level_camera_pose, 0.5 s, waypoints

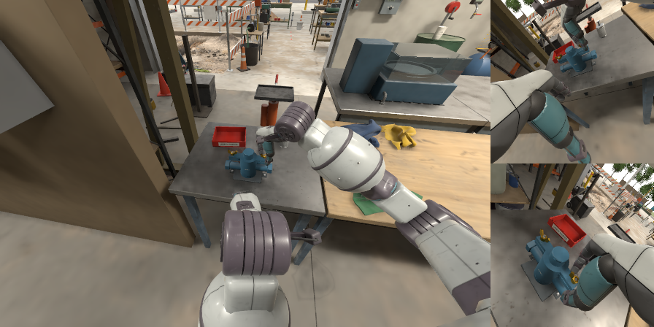R 77 482 519, 0 100 0, -32 0 95, 24, tips 22 27 153, 22 88 154, 8 55 93. L 8 467 212, 0 100 0, 21 0 -98, 119, tips 21 13 152, 30 -130 154, 6 -130 154. Base. Head -12 45. Camera 623, 0 71 70, 100 0 0
R519621380500600500468500595024t500500500i500500500m500500500 L502617303500600500521500402119t500500500i500500500m500500500 B500500500 E500500

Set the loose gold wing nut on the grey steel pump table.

R521623384500600500468500595014t499507500i500493500m500500499
